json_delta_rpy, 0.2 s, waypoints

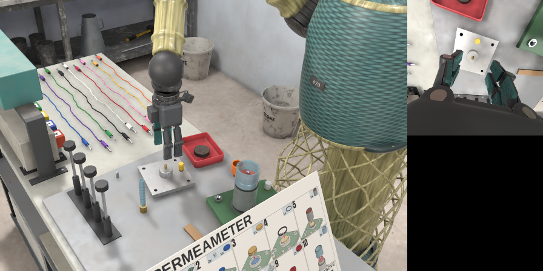R 668 -51 143, 0 0 -100, 6 100 0, 60. Base. Camera 1047 772 840, -41 -69 -59, -87 49 4

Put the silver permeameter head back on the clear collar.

{"arm": {"position": {"x": 3.6, "y": -5.7, "z": -25.2}, "rotation": {"roll": -0.2, "pitch": -0.3, "yaw": -0.1}}, "base": {"forward": 0.1, "left": 0.0, "turn_left": 0.0}}
